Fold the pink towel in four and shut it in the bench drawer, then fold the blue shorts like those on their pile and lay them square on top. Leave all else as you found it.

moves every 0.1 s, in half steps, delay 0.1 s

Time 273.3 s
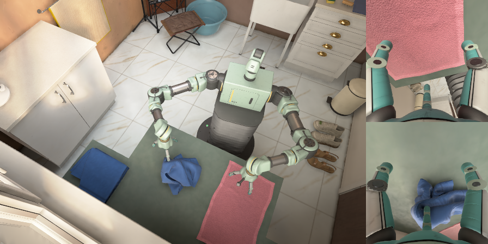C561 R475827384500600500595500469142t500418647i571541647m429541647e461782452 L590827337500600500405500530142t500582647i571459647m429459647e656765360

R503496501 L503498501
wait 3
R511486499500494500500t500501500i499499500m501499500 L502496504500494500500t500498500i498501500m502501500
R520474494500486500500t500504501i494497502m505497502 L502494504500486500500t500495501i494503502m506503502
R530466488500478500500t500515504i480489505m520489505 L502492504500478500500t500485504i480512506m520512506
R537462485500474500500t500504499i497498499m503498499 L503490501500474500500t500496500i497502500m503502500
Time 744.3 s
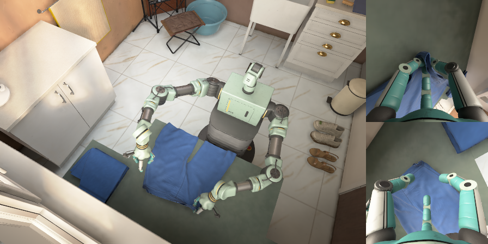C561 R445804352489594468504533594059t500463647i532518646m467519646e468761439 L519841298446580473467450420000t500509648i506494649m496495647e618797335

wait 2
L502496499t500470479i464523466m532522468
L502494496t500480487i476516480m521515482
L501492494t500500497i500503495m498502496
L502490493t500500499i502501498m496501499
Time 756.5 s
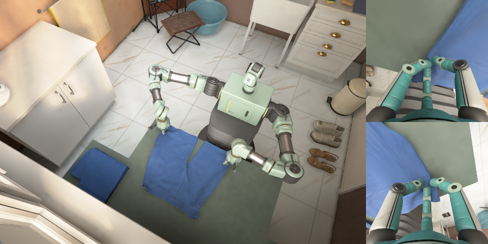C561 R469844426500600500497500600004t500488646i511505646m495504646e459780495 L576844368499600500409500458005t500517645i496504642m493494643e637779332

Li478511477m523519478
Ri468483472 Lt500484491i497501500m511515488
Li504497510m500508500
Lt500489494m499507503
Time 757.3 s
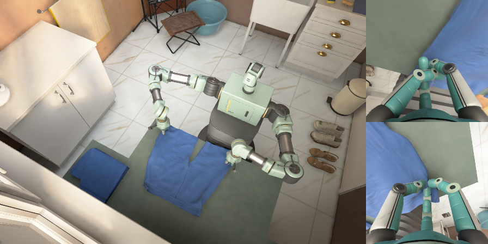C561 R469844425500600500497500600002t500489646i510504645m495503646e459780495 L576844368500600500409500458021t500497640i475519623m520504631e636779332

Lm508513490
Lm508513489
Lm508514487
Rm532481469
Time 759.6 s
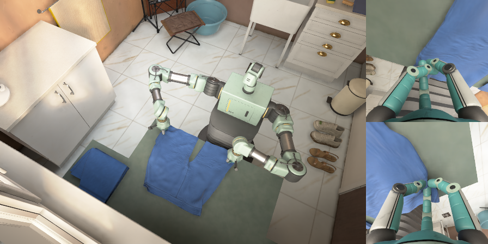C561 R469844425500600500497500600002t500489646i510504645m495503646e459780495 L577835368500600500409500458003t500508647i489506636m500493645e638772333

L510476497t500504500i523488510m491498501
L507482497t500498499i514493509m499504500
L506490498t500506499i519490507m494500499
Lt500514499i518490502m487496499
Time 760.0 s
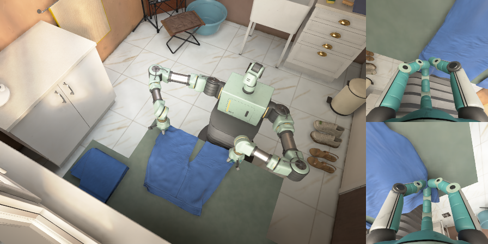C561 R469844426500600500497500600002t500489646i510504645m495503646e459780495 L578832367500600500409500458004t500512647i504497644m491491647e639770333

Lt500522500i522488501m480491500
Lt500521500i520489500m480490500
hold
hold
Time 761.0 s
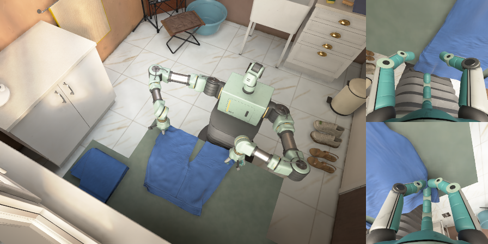C561 R469844425500600500497500600002t500489646i510504645m495503646e459780495 L578831367500600500409500458060t500538647i533481646m467481647e640770333

L491518505500502500500
L489524506t500504500i503498500m497498500
L489528506i503499500
L491530505500502500500t500503500i503499500m497499500
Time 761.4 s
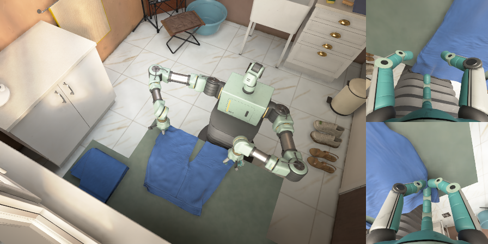C561 R469844425500600500497500600002t500489646i510504645m495503646e459780495 L577834367500600500409500459067t500541647i535480646m464479647e638772333

L494532505i502499500m498499500
L497534503
L500532503
L501532502
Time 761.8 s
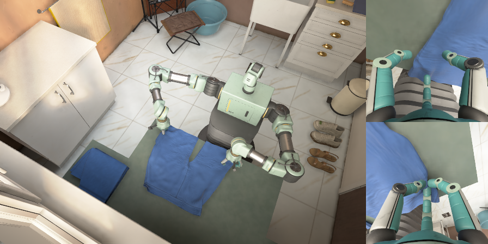C561 R469844426500600500497500600002t500489646i510504645m495503646e459780495 L575841368500600500408500460071t500544647i537479646m463479647e635776332

L501528502
L503524500
hold
hold
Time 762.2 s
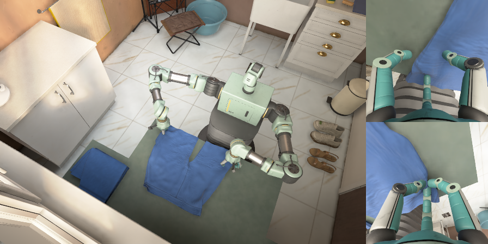C561 R469844426500600500497500600002t500489646i510504645m495503646e459780495 L575844368500600501408500460071t500543646i537479646m463479646e635779332

hold
L503504500t500496500i496502500m503502500
Lt500495500m504502500
Li496502500
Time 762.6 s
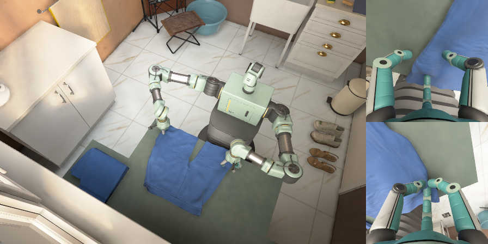C561 R469844426500600500497500600002t500489646i510504645m495503646e459780495 L575844368500600501408500460068t500542647i535480646m463479646e635779332

Lt500495500i496502500
Lt500495500i496502500
Lt500495500i496502500m504503500
Lt500495500i496502500m500500501
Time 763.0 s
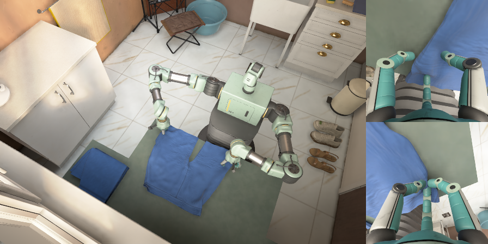C561 R469844426500600500497500600002t500489646i510504645m495503646e459780495 L575844368499600501408500460064t500540647i532482646m464479646e635779332

L506504501499500498500t500499500i496502500
Li496502500m499500500
Li496502500
Li496502500
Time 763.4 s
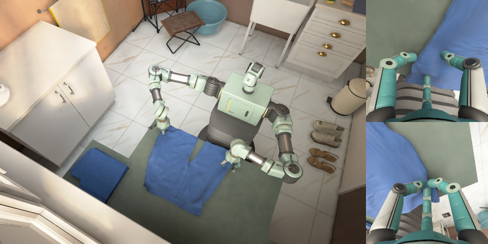C561 R469844426500600500497500600002t500489646i510504645m495503646e459780495 L575844368499600501408499460060t500540647i527484646m463479646e636779332

Li496503500
Li496503500
Li496503500
Li496502500
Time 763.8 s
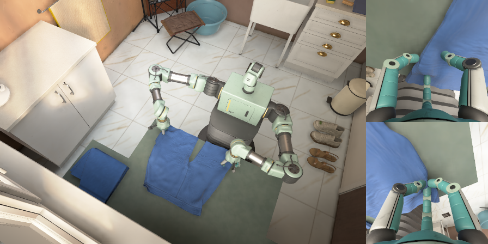C561 R469844426500600500497500600002t500489646i510504645m495503646e459780495 L575844368499600500408499460057t500540647i522487647m463479646e636779332

Li496502500
Li496502500
Li496503500
Li496503500
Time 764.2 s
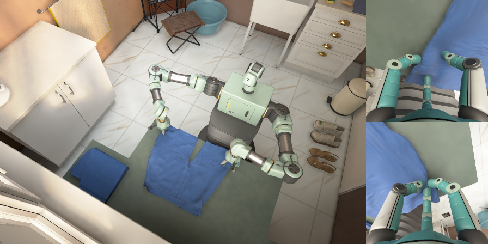C561 R469844426500600500497500600002t500489646i510504645m495503646e459780495 L575844368499600500408499460054t500540647i519489647m463479646e636779332

Li495503500
Li495503500
Li495503500
Li494503500
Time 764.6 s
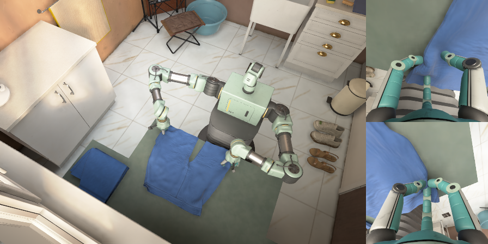C561 R469844426500600500497500600002t500489646i510504645m495503646e459780495 L575844368499600500408499460050t500540647i514492647m463479646e636779332

Li494503500
Li494503499
Li494504499
Li494504499
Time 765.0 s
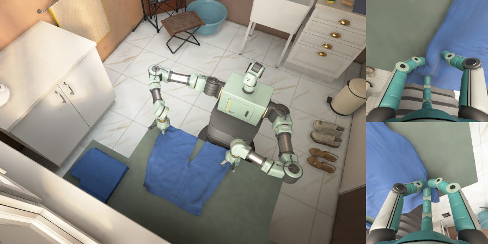C561 R469844426500600500497500600002t500489646i510504645m495503646e459780495 L575844368499600500408499460046t500540647i508495647m463479646e636779332

Li494503500
Li494503499
Li497502498m501500500
Lt500486497i484509489m516509497
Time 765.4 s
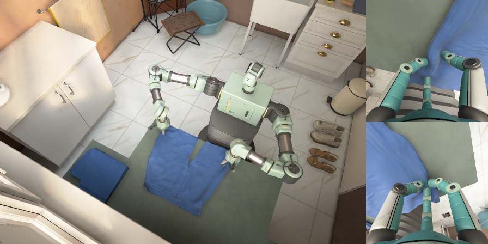C561 R469844426500600500497500600002t500489646i510504645m495503646e459780495 L575844368499600500408499460043t500540647i504498648m463479646e636779332

Lt500474491i473515476m530517489
Lt500467487i468518468m537521482
L504502502t500472488i475514475m529516484
Lt500477490i483510484m522511488
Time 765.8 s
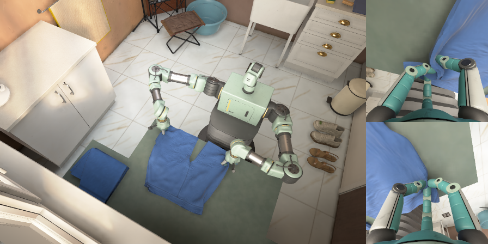C561 R469844425500600500497500600002t500489646i510504645m495503646e459780495 L575845368499600500408499460025t500525643i487508634m483491640e635779332

Lt500478490i485507486m521510489
Lt500478490m521510489
Lt500477489m522511488
Lt500476488m522512486
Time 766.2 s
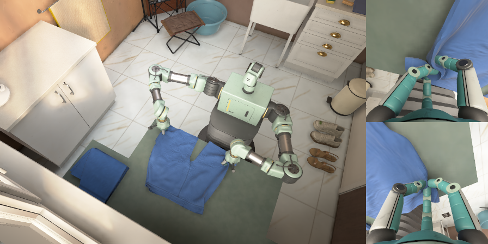C561 R469844426500600500497500600002t500489646i510504645m495503646e459780495 L575845368499600500408499460023t500522644i485511634m486492640e635779332

Lt500475487m523513485
Lt500475487
hold
R503498507 L509502505t500475486
R506498511 L510498510
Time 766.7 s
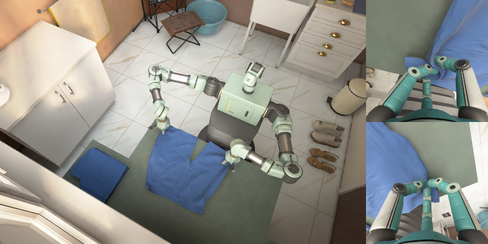C561 R469844426500600500497500600002t500489646i510504645m495503646e459780495 L575844368499600500408499460021t500521645i485510634m487492641e635779332

R508496516 L514494514
R511494520t500526482 L515492519
R512492524 L516490520
R513492526 L515486521t500478487
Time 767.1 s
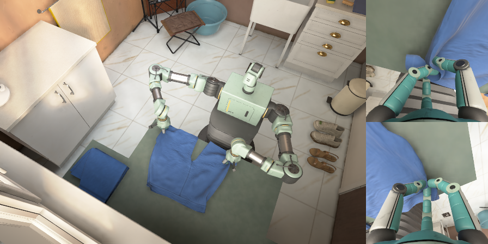C561 R470843428500600500497500600002t500490646i510504645m495503646e460781498 L576844370500600500408500460019t500518644i483510633m488491641e635779332

R513492526 L516486523
R513492526 L516486523
R513492526 L515488524
R513494526 L513488523m521514485
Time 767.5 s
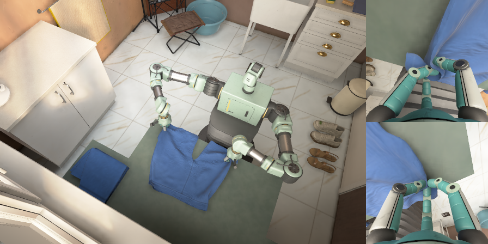C561 R472843431500600500497500600002t500489646i510504645m495503646e460782500 L578842373500600500408500460019t500518644i483510633m488491641e635778332

R513494523 L513488523
R512496521 L512490521t500478488
R511496520 L511492520
R508496516 L508492516t500478487m522514484
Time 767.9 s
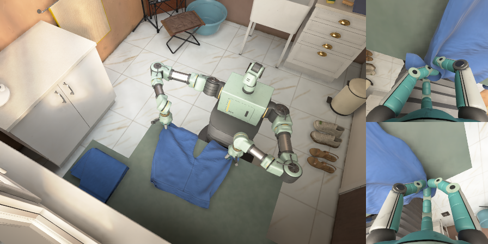C561 R473842435500600500497500600002t500489646i510504645m495503646e461783504 L580841376500600500408500460018t500517644i483510633m489491641e634777332

R506496511 L504486512t500478487i488507486m522515484
L501478507
L497470503
L496466501
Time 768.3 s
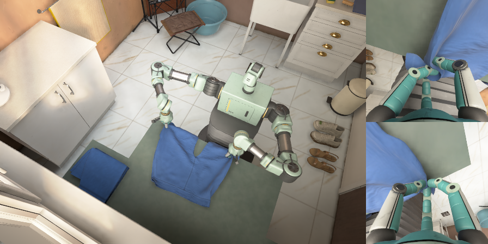C561 R474842436500600500497500600002t500489646i510504645m495503646e462784506 L580838378500600500408500460018t500517644i483510634m489491641e633775333

L494460499t500478486
L493458501
L492456499
L490454500
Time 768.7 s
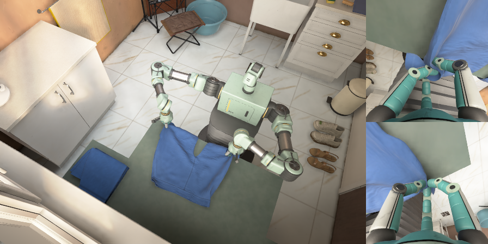C561 R474842436500600500497500600002t500489646i510504645m495503646e462784506 L578833378500600500408500460018t500517644i483509634m489491641e633772333

L490454498
L490454498
L490458498
L490460498
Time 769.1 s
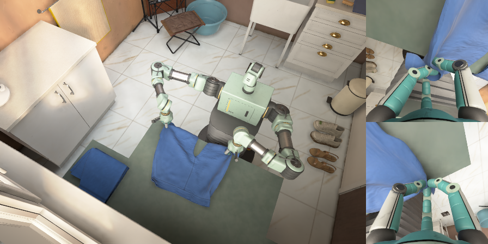C561 R474842437500600500497500600002t500489646i510504645m495503646e462784506 L576826377500600500408500460018t500517644i483509634m489491641e632767334

L490466498
L493470498
hold
hold
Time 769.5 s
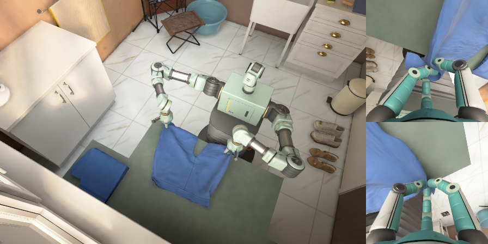C561 R474842437500600500497500600002t500489646i510504645m495503646e462784506 L574821377500600500408500460018t500517644i483509634m489491641e631763336

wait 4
R503494503
Rt500522485i472486478m527484475
R503490503t500508494i487495491m510494490
R503488500t500498500i500502500m496502499
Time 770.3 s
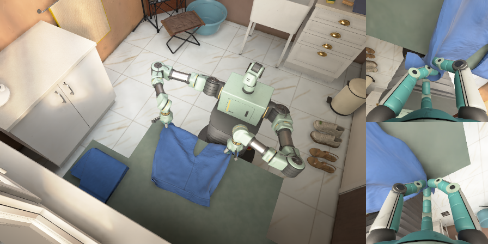C561 R474842437500600500497500600002t500489646i510504645m495503646e462784506 L574820377500600500408500460018t500517644i483509634m489491641e631763336

R503486500t500487501i511509502m484509501
R503482500t500492502i507507503m488506502
R503478500t500486501i513508502m484509502
R503470500t500489500i510506500m489506500
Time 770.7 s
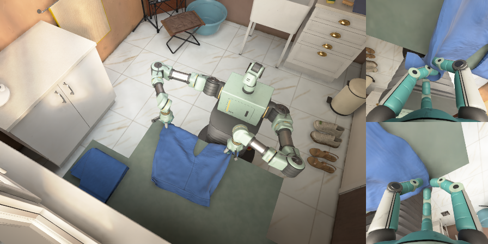C561 R474841437500600500497500600021t500480646i516509646m485509646e462784506 L574820377500600500408500460018t500517644i483509634m489491641e631763336

R500462497500502500500m492505500
R499456496500504500500t500499500i503501500m498501500
R498448491500508500500t500499500i502501500m498501500
R498446488500510500500
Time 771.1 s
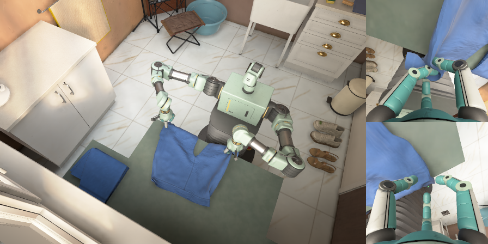C561 R474835436500600500498500600042t500471647i525515647m475515646e462782505 L574820377500600500408500460018t500517644i483509634m489491641e631763336

R500444484500510500500
R502448483500510500500
R502456480500512500500e496468473
R503464475498512501500
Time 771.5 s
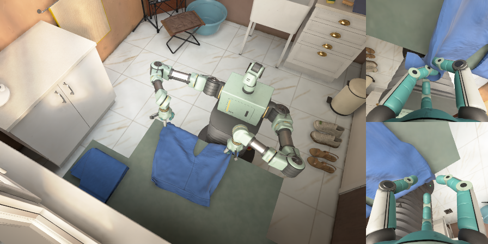C561 R473827434500600500504500600045t500470646i526515647m474515646e461779501 L574820377500600500408500460018t500517644i483509634m489491641e631763336

R505472468498514501500
R508474462497514503500
R513476456497514503500
R518474449496514501500
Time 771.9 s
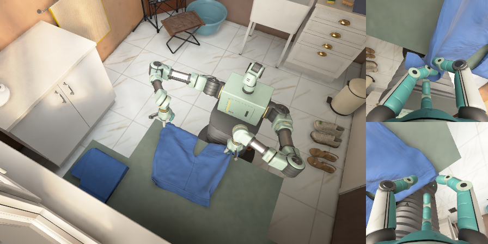C561 R474822428499600499512501599045t500470646i526515647m474515646e460774496 L574820377500600500408500460018t500517644i483509634m489491641e631763336

R523474440496514501500
R528476433496516501500
R533478427496516501500
R537480421496518501500
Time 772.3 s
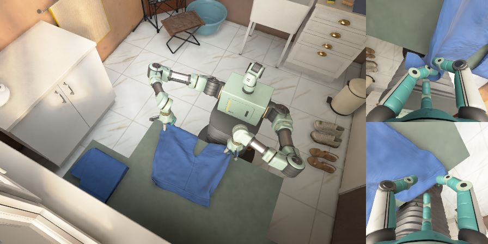C561 R476819420499600497519503598045t500470646i526515647m474515646e459770489 L574820377500600500408500460018t500517644i483509634m489491641e631763336

R543480416496518501500
R545482412496518501500
R549482408496518501500
R550484406496518501500
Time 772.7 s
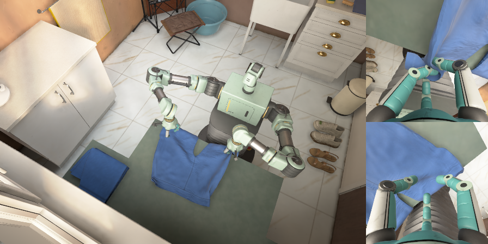C561 R483816405498600495529505595045t500470646i526515647m474515646e460764471 L574820377500600500408500460018t500517644i483509634m489491641e631763336

R551486404496518501500e521470396
R554488405494518502500e524478396
R552490406494518502500e528480398
R552492409494518502500t500499500i501500500
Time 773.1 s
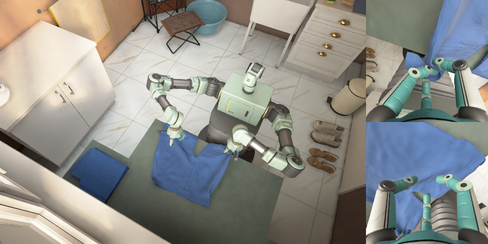C561 R491814389496600494539507592045t500470646i526515647m474515646e463759454 L574820377500600500408500460018t500517644i483509634m489491641e631763336

R549494411496518501500
R548496417496518501500
R547498418496520498500
R547498421496520498500i500501500m499501500
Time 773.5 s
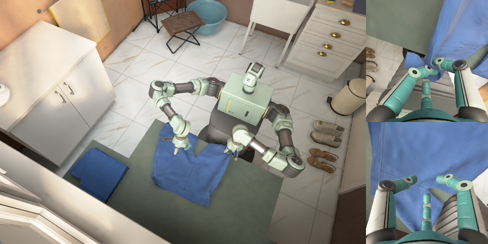C561 R498814375495600492548509587046t500469646i527515647m474515646e469758440 L574820377500600500408500460018t500517644i483509634m489491641e631763336

R548500423496520498500
R546500424494520499500
R546502424496520501500
R545502425497520500500t500499500i501500500
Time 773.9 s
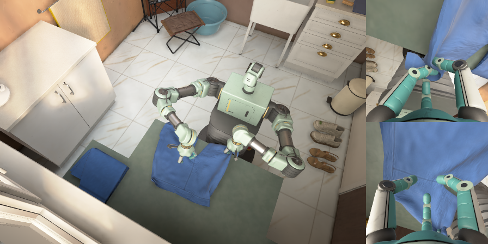C561 R504814364495599491557510582047t500469646i527516647m473516646e473758431 L574820377500600500408500460018t500517644i483509634m489491641e631763336

R546504427497518500500
R546506429496518498500
R547506431496518498500
R545506432496518498500m499500500
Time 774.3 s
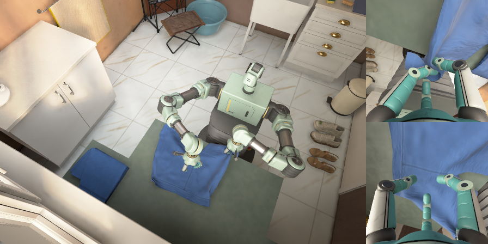C561 R512815350494599490566511574048t500468646i528516647m473516646e483759417 L575820377500600500408500460018t500517644i483509634m489491641e631763336

R545508435497518500500
R544510436497518500500
R543510439497516500500
R540510442496516498500
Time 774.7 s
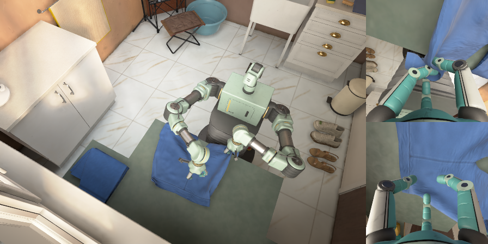C561 R519817339494599489573512567048t500468646i528516647m472516646e492761407 L575820377500600500408500460018t500517644i483509634m489491641e631763336

R540510444496516498500
R538510446497514500500
R537510450497514500500
R536510453497512500500
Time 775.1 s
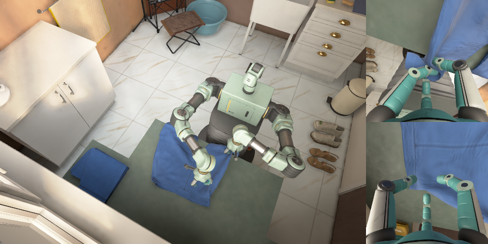C561 R526819330494599489579512561048t500468646i528516647m472516646e501763400 L575820377500600500408500460018t500517644i483509634m489491641e631763336

R534512457497512500500
R531510459497512500500t500499500i501501500
R529510463497512500500
R525508467497510500500
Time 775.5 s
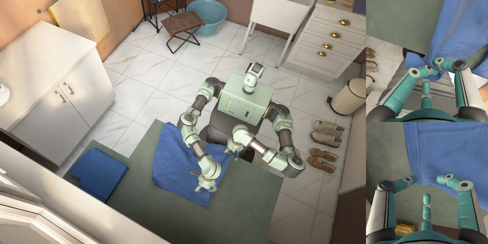C561 R530821323493599488582512556049t500468646i528516647m472516646e508765395 L575820377500600500408500460018t500517644i483509634m489491641e631763336

R519506479
hold
hold
hold
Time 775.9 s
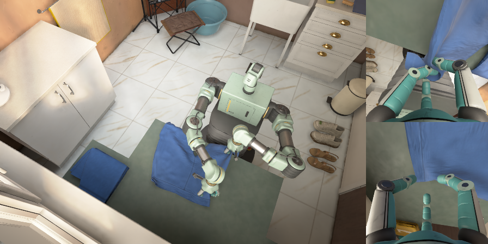C561 R534822318493599488585513552050t500467647i529517647m472516646e514767392 L575820377500600500408500460018t500517644i483509634m489491641e631763336

hold
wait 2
R497498505
hold
hold
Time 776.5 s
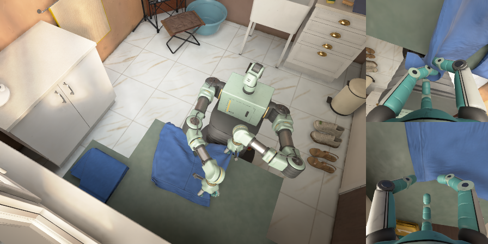C561 R533822318493599487585513552050t500467647i529517647m472516646e514767392 L575820377500600500408500460018t500517644i483509634m489491641e631763336

hold
R501496504
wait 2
R504504499
R508510494
R511520488502498499500
